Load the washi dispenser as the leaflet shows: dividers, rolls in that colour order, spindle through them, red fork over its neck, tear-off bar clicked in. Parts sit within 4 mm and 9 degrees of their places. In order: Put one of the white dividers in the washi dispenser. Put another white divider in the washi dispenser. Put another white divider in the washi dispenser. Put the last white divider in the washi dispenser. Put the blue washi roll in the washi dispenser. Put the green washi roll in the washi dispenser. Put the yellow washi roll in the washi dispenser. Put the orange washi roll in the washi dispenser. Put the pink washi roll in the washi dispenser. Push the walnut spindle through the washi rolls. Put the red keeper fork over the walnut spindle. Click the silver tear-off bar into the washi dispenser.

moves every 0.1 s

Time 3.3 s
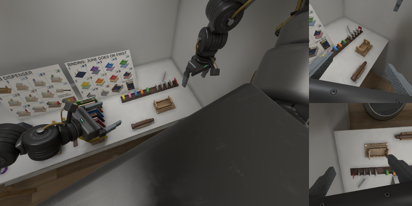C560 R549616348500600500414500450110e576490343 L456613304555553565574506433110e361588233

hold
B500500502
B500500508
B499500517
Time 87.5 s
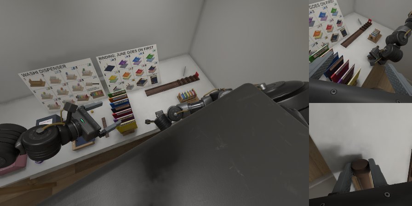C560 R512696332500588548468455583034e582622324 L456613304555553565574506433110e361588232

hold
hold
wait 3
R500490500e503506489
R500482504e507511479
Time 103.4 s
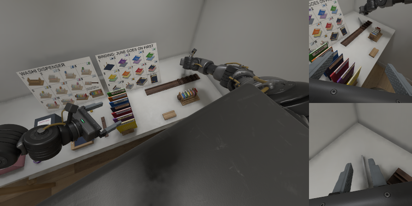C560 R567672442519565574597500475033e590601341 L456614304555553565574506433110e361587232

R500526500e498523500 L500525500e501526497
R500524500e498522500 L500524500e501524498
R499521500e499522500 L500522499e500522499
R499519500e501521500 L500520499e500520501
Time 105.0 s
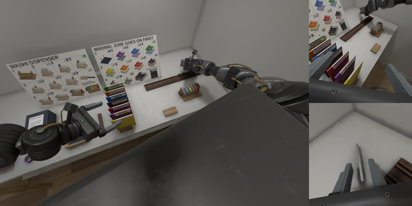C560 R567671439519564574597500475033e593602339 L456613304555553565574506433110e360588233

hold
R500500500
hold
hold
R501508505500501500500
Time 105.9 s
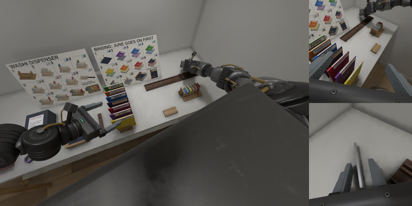C560 R568678443520564574597500474033e586604341 L456613303555553565574506433110e361588232

hold
hold
R500499500500500500466
hold
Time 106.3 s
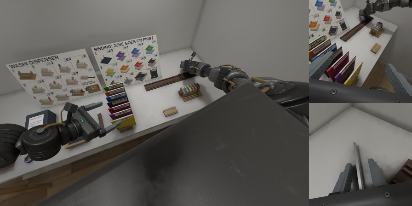C560 R568679444520564574597500474033e584605341 L456613304555553565574506433110e360588232

hold
hold
hold
hold
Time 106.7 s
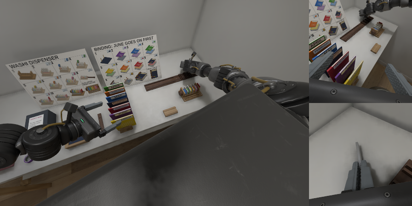C560 R569679444520564574597500474005e584605341 L456613304555553565574506433110e360588232

hold
hold
R500500500500500500510
R500500500500500500509
hold
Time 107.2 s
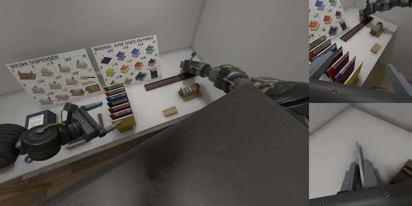C560 R569679444520564574597500474015e584605341 L456613304555553565574506433110e361588232

hold
R501500503
R502500508
R502501509500500500486
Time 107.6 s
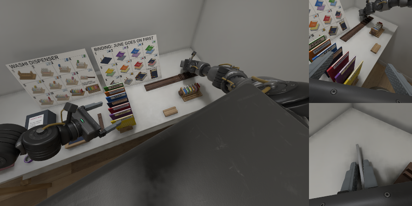C560 R569679446520564574597500474007e582604342 L456613304555553565574506433110e360588232

hold
hold
hold
hold
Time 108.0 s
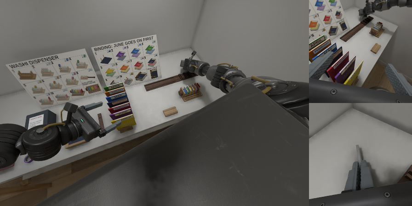C560 R569679447520564574597500474005e581604343 L456613304555553565574506433110e361588232

hold
hold
R500487500499499500500
R500473500500497500500
R500462502500491500500
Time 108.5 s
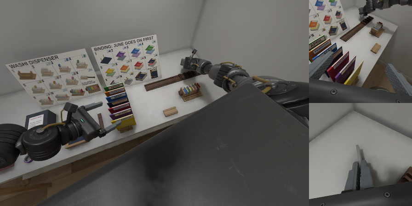C560 R569676446519565574597500475004e586602342 L456613303555553565574506433110e361588232

R498461500500484499500
R497462499500480499500
R497466497501479500500
R497472494501479500500
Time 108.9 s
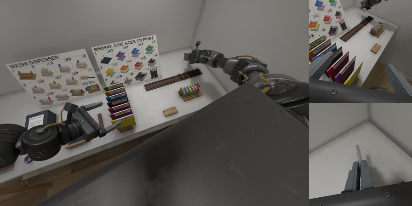C560 R568661446504564577600499496004e600593342 L456613304555553565574506433110e360588232

R497477489500479499500
R497483482500479499500
R497488476501479500500
R498494470501479500500
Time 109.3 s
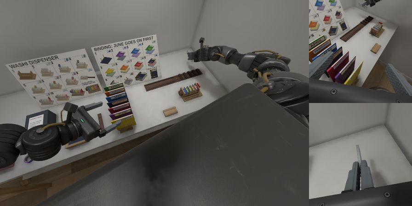C560 R567653441483564575597497525004e612584338 L456613303555553565574506433110e360588232

R498497467501479500500
R499499465501479499500
R498500465501479499500
R498500465501479500500
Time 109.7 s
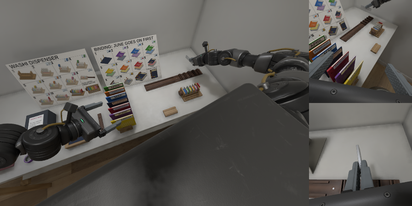C560 R566652426460563567584495554004e621577332 L456613304555553565574506433110e360588232

R498500464501479500500
R499499464501480500500
R499499464501479500500
R500500464501479500500
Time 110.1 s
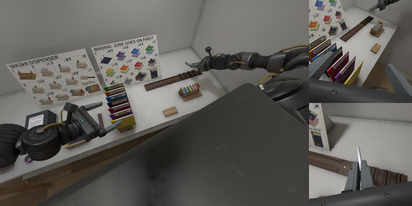C560 R565652412443562554565494576004e627570328 L456613304555553565574506433110e360588232

R500500464501479500500
R500500463501480500500
R500500463501480500500
R499499463501480501500
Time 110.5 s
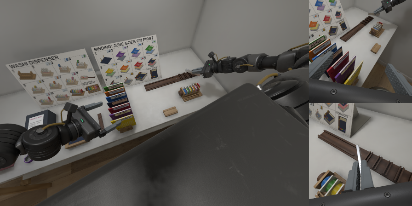C560 R565652397430562537541493591004e630565326 L456613304555553565574506433110e360588232

R500500463501479500500
R500500463501479500500
R501501465501480500500
R501504467501481501500
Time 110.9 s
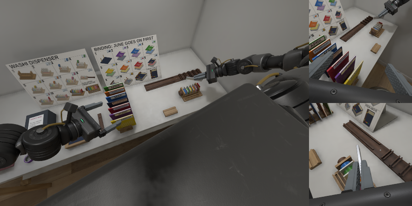C560 R566652382423561516514491599004e632561325 L456613304555553565574506433110e360588232

R501507469501481501500
R501512473501482500500
R501516477501483500500
R500522481500483500500
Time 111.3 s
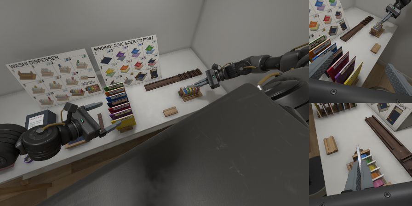C560 R566655372421561500492490599004e630564326 L456613304555553565574506433110e360588232

R501526486500484500500
R500531490500486500500
R500532494501488500500
R499525497501492500500
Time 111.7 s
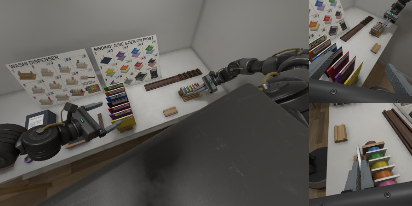C560 R566668366422560482469489595004e623576331 L456613303555553565574506433110e360588232

R500515499500495500500
hold
hold
hold
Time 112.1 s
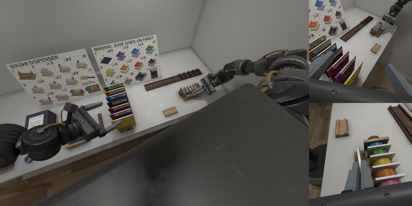C560 R566672366423560478465489593004e619578334 L456613303555553565574506433110e361588232

R500500500
hold
R500502500
R500505500501500499500
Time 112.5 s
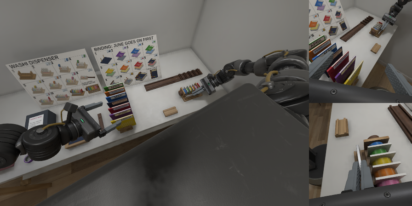C560 R566672366423560478465489593004e619578334 L456613304555553565574506433110e360588232

R500506499
R501504498
hold
R502501499497500499500e497497505
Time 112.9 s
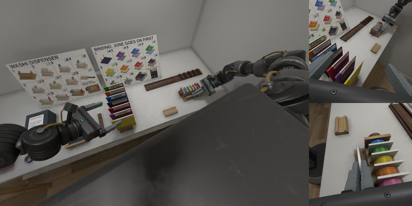C560 R567674365424561479465488593004e619579334 L456613304555553565574506433110e361588232

R502501500495500498500e494497508
R502502501495500498500
R501502501495500497500
R501504501495500496500
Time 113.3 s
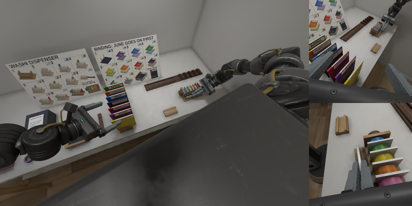C560 R567674366426562474465497593004e616579337 L456613304555553565574506433110e361588233

R501504501496500495500
R500504501e495496506
R500503501500500498500
hold
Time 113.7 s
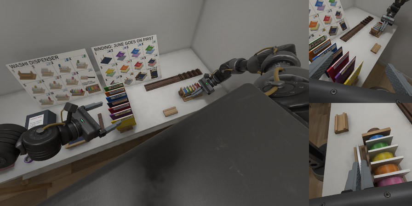C560 R567676366428564473465500593004e614578339 L456613304555553565574506433110e361588232

R500501500
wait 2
R500504500
R500507500
R500510500
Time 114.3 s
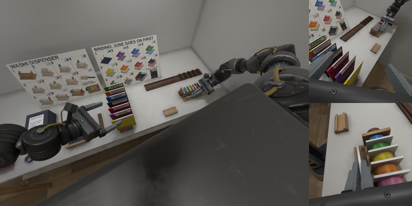C560 R567676367428564473465500593004e614578340 L456613304555553565574507433110e361588233

R500513500
R500513500
hold
hold
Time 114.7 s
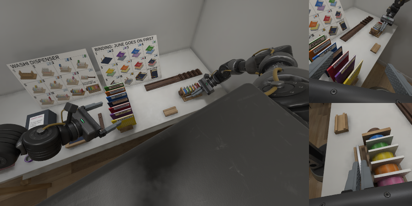C560 R567676367427563473465500593005e613580341 L456613304555552565574507433110e361589234

R500505500e502495502
R500499500e505489502
R500498500
hold
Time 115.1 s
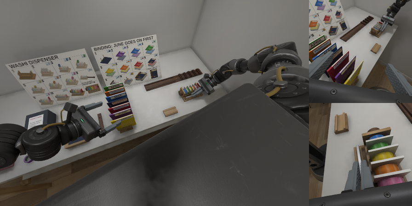C560 R566676365428563472464500593004e614576339 L456613303555553565574506433110e360588232

hold
hold
hold
hold
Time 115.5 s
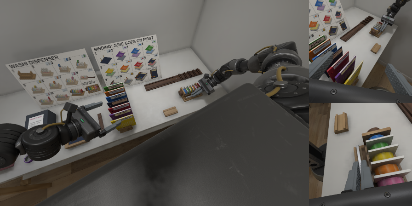C560 R567676366428564472465500594004e614577339 L456613303555553565574506433110e360588232

R501498499501500499510
R501498498501500499508
hold
R501497498
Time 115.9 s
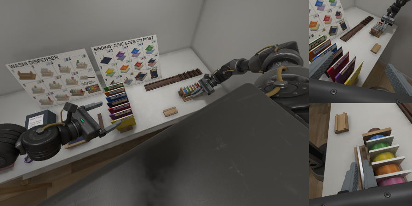C560 R567676365428564473465500594013e615576339 L456613303555553565574506433110e360588232

R502491499500500500500
R503483499500500500540
R505474498500500500540
R506468494500500500540
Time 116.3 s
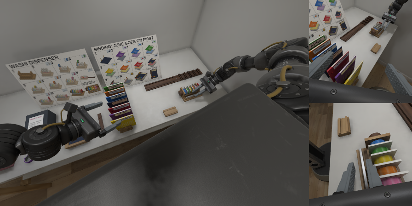C560 R568671365428564473465500594024e618571338 L456613303555553565574506433110e360588232

R509464489500500500529
R510463485
R509470486
R506478489
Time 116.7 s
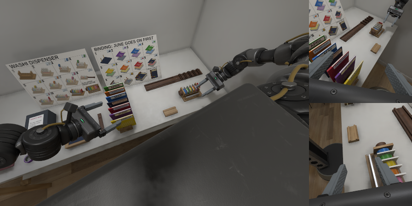C560 R572655360429565474465500594060e627560331 L456613304555553565574506433110e360588233

R503489495
hold
R500500500
R500500500
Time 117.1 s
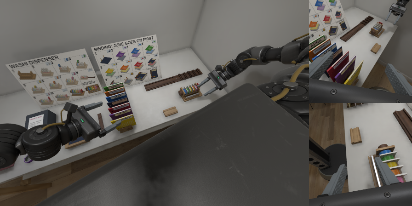C560 R572652359428564473465500594060e629558329 L456613303555553565574506433110e360588232

hold
hold
hold
hold
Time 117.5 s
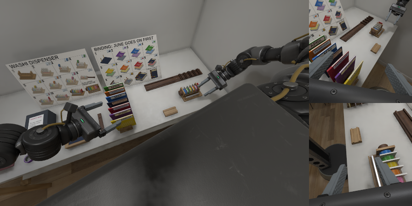C560 R572652359428564473465500594060e629558330 L456613304555553565574506433110e360588232

hold
hold
hold
hold
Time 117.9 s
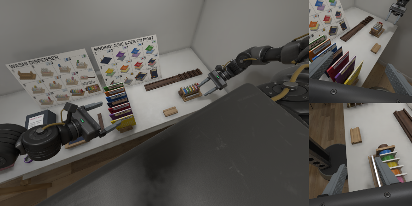C560 R572652359428564473465500594060e629558330 L456613304555553565574506433110e360588232

hold
hold
hold
hold
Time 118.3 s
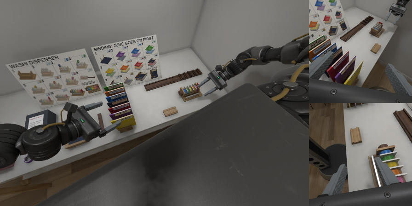C560 R572652359428564473465500594060e629558330 L456613304555553565574506433110e360588232

done
